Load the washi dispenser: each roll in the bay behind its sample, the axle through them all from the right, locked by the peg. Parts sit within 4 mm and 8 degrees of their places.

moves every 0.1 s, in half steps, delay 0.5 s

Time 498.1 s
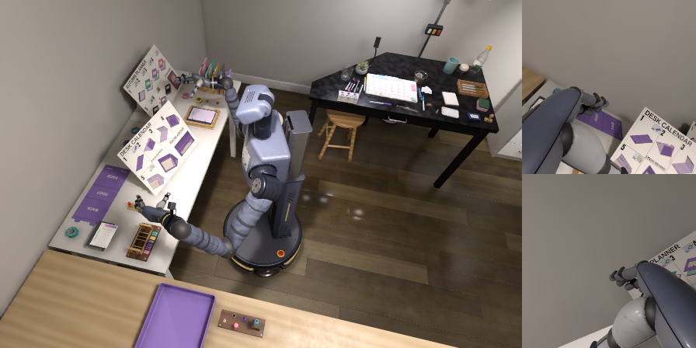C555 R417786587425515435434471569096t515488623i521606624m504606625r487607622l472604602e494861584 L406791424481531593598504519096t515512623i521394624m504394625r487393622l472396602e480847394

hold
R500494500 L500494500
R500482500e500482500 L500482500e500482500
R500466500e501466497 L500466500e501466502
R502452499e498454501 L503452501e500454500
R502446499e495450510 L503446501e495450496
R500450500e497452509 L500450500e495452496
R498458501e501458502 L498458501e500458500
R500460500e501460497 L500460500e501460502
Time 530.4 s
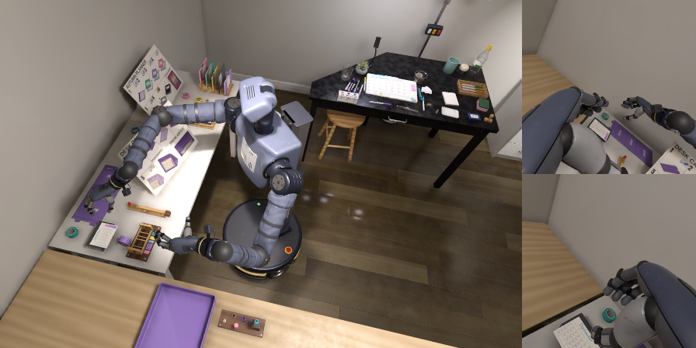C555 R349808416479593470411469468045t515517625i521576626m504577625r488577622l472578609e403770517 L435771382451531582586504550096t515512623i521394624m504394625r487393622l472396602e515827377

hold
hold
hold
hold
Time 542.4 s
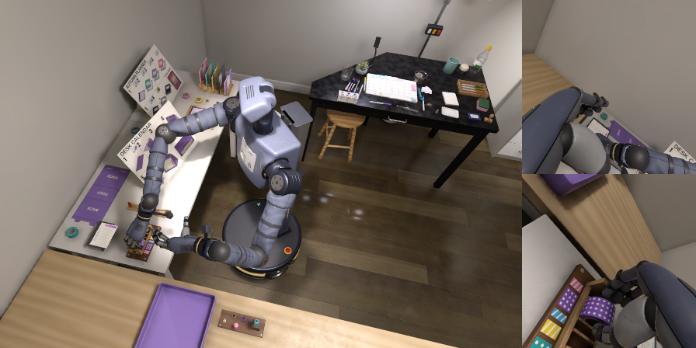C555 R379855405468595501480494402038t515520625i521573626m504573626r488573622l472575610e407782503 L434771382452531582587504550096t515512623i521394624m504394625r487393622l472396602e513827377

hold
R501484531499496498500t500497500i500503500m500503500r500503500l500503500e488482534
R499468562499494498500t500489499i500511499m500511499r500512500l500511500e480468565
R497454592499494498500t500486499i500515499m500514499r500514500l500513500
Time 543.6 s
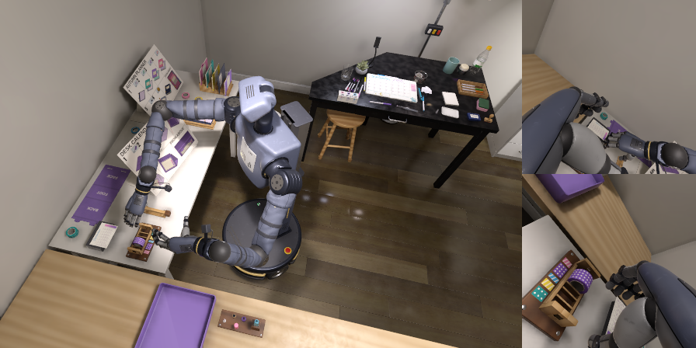C555 R379836428469595497487492401067t515506624i521588625m504587625r487588622l473589609e402769530 L433771382452531582587504550096t515512623i521394624m504394625r487393622l472396602e513827377

R500438619499492498500
R499438617500492496500l500502500
R499438617500492496500
R499440617499492498500
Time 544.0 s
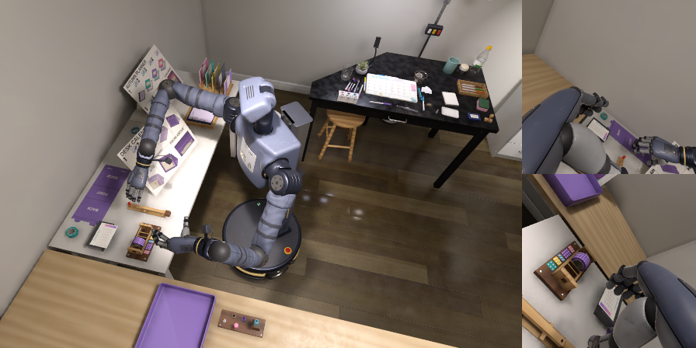C555 R379821456471595492494490401068t515505625i521589625m504588625r487588622l473590609e410761564 L434771382452531582587504550096t515512623i521394624m504394625r487393622l472396602e513827377

R499438617499492498500
R500438619499494498500
R500436619499496498500
R501436616501496497500
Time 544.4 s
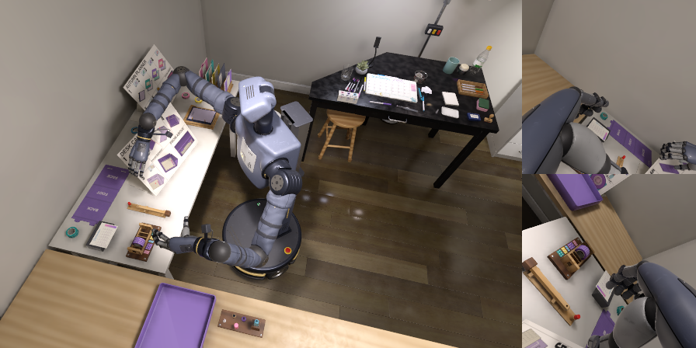C555 R379810478472595489499488401068t515505625i521589625m504588625r487588622l472589609e420762580 L434771382452531582587504550096t515512623i521394624m504394625r487393622l472396602e513827377

R501436616
R501436616502502499500
R502436615503508501500
R505442615508520502500e530522514 Le498500501
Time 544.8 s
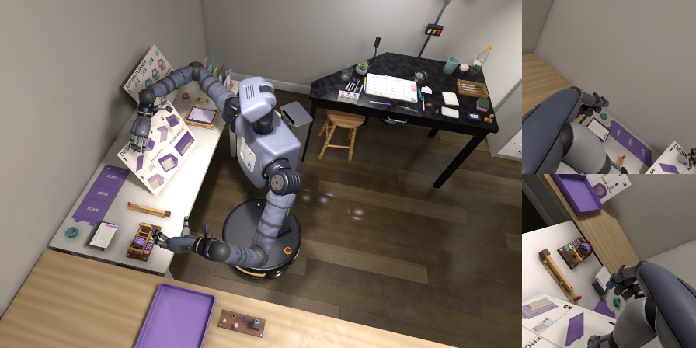C555 R379797503473595486504487401068t515505625i521589625m504588625r487588622l473589609e435766595 L434771382452531582587504550096t515512623i521394624m504394625r487393622l472396602e513827377

R506454620513534506500
R501478623516544506500
R495500626517550508500
R493516626520554509500
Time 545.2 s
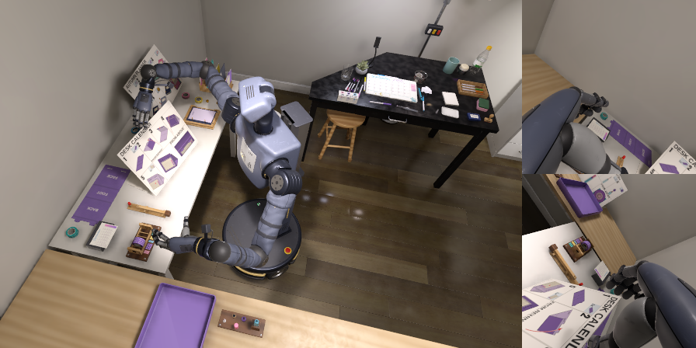C555 R380782530474595486504486401068t515505625i521589625m504588625r487588622l473589609e448770602 L433771382452531582587504550096t515512623i521394624m504394625r487393622l472396602e513827377

R492526624520558509500e548530512
R488534622521558510500
R488540619521556510500
R493548619521556510500
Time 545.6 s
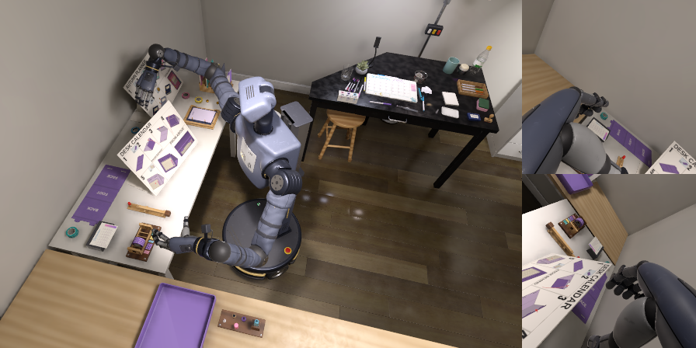C555 R380775553469595499484493402068t515505625i521589625m504588625r487588622l473589609e454775605 L434771382452531582587504550096t515512623i521394624m504394625r487393622l472396602e513827377

R497554618518556510500e554522506
R504560614518554510500e552524503
R508566609518552510500e553522502
R515574605518550510500e552518500
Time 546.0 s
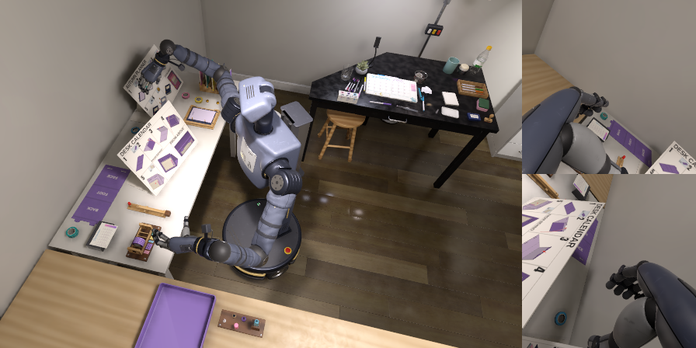C555 R378779580467591524446503416068t515505625i521589625m504588625r487588622l473589609e464781608 L434771382452531582587504550096t515512623i521394624m504394625r487393622l472396602e513827377

R521578603518548510500e548520498
R527582597517546508500e544522495
R532586594515544509500e541524493
R536590589515542509500e535526492
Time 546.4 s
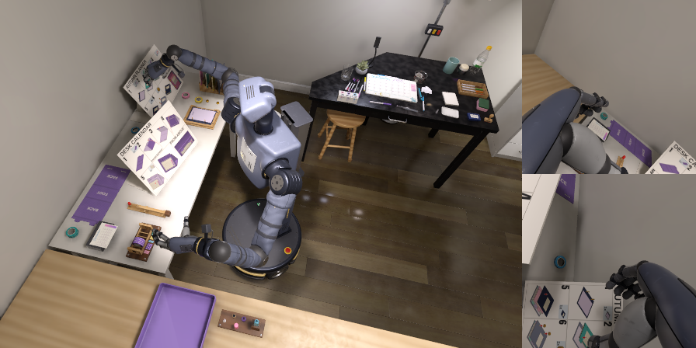C555 R378790605476585548417508445068t515505625i521589625m504588625r487588622l473589609e475785609 L434771382452531582587504550096t515512623i521394624m504394625r487393622l472396602e513827377

R540594584514540507500e528532489
R540596581513538506500e517538486
R538598578514538507500e506544484
R534602576514538507500e494548483
